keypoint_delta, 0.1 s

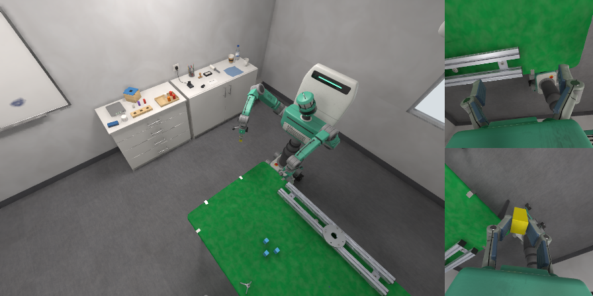R 208 1350 1185, 0 100 0, 18 0 98, 26. L 531 1364 784, 0 100 0, -66 0 75, 116. Base. Camera 1582, 2 79 62, 100 -3 0

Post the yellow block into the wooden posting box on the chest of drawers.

R500500499505500527495500476 L500500500 B500436491
